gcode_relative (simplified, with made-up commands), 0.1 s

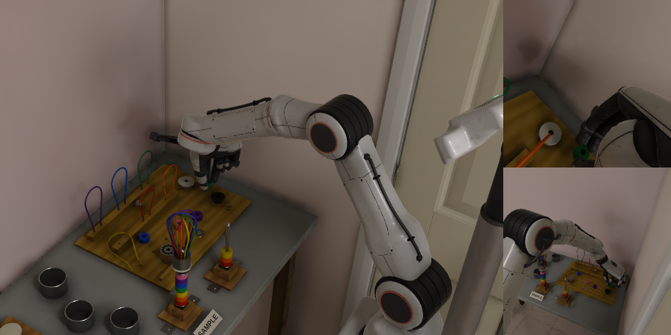R 685 -246 47, 1 -3 -100, 24 -97 3, 18, tips 22 46 176, 33 86 178, 9 86 178, -14 57 90, -30 56 81. Base. Camera -148 1135 1395, 36 -69 -63, -86 -50 6

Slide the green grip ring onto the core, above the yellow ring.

G91 G1 X-8.5 Y10.3 Z13.2 A0.0 B0.0 C-3.8 S3.6
